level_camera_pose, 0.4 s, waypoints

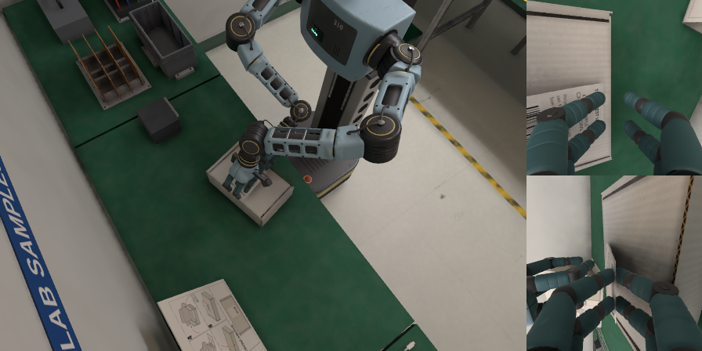R 5 989 467, -60 46 -66, 31 89 34, 0, tips 18 -5 129, 19 5 130, -19 5 130, -19 -5 129. L -53 973 385, -22 94 -25, -63 -34 -70, 19, tips 19 18 131, 19 -18 131, -19 -18 131, -19 18 131. Base. Camera 1102, 2 91 40, 100 -2 0
R501747367440546434531589534000t500500500i500500500m500500500r500500500 L487743346478594475437466430019t500500500i500500500m500500500r500500500 B500500500

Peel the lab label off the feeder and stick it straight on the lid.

R502748367440547435532588535000t500525483i500463469m500463469r500536470 L485752348477594474438466430019r500500501
